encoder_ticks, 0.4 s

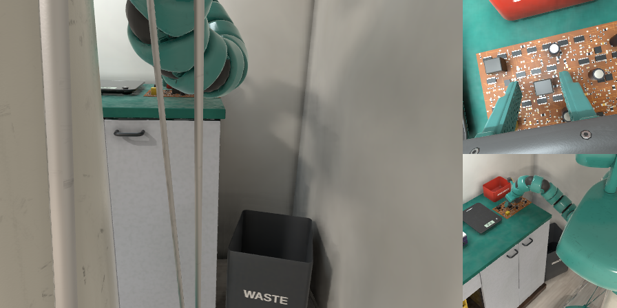R joints -23 13 29 26 51 -37 29, 729 -128 785, 47 0 -88, 0 -100 0, 46. Torso joints 503. Camera -286 -189 899, 94 -11 -31, -10 -99 4
1783,2195,2382,2342,2624,1625,2375,46,503

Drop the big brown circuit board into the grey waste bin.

1779,2188,2381,2341,2616,1632,2376,46,503
